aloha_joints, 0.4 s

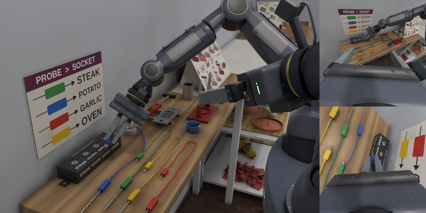R joints -7 52 14 83 3 20 71, 610 55 83, 36 58 -73, 78 24 58, 12. L joints -10 -49 -22 127 19 58 120, 268 245 341, 69 -59 -41, -61 -78 8, 110. Torso joints 537. Base. Camera 229 741 512, 30 -87 -39, -95 -32 0
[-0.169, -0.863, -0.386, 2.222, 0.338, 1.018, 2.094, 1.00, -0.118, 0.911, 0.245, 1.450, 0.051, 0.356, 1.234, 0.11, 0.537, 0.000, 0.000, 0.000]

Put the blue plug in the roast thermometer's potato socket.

[-0.169, -0.864, -0.387, 2.223, 0.338, 1.018, 2.094, 1.00, -0.458, 0.882, -0.092, 1.526, -0.126, 0.117, 1.227, 0.00, 0.537, 0.000, 0.000, 0.000]
